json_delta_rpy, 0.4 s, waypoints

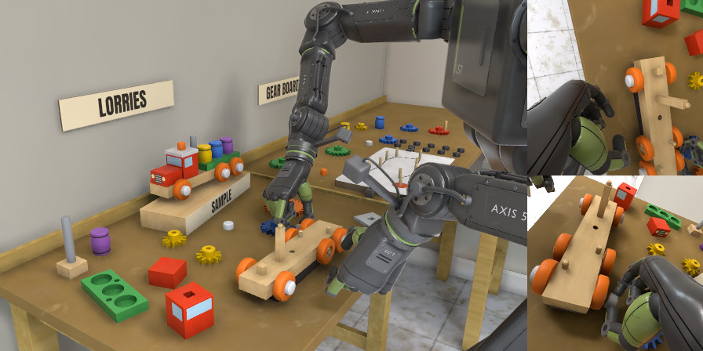R 368 -46 819, -20 19 -96, 67 75 1, 7, tips 18 30 107, 18 62 109, 6 44 66, -10 40 58, -22 40 53. L 308 153 872, 25 -86 -44, -41 -51 76, 15, tips 17 -25 106, 17 -68 108, 6 -43 74, -10 -40 66, -22 -39 59. Base. Camera 386 826 1244, 5 -94 -34, -100 -6 1

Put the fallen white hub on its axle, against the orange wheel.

{"right": {"position": {"x": 2.5, "y": -0.9, "z": 17.4}, "grip": 0.00, "thumb": {"thumb_x": -0.4, "thumb_y": 2.8, "thumb_z": -2.1}, "index": {"index_x": 1.1, "index_y": -5.5, "index_z": -2.8}, "middle": {"middle_x": 0.0, "middle_y": 0.0, "middle_z": -2.4}, "ring": {"ring_x": -0.1, "ring_y": 0.6, "ring_z": -1.2}, "little": {"little_x": 0.0, "little_y": 1.1, "little_z": -1.9}}, "left": {"position": {"x": -0.1, "y": 0.0, "z": 0.0}, "thumb": {"thumb_x": 0.0, "thumb_y": -0.1, "thumb_z": 0.0}, "index": {"index_x": 0.0, "index_y": 0.1, "index_z": -0.1}, "middle": {"middle_x": 0.0, "middle_y": 0.4, "middle_z": -0.2}, "ring": {"ring_x": 0.0, "ring_y": 0.6, "ring_z": -0.6}, "little": {"little_x": 0.8, "little_y": 0.5, "little_z": 0.2}}}
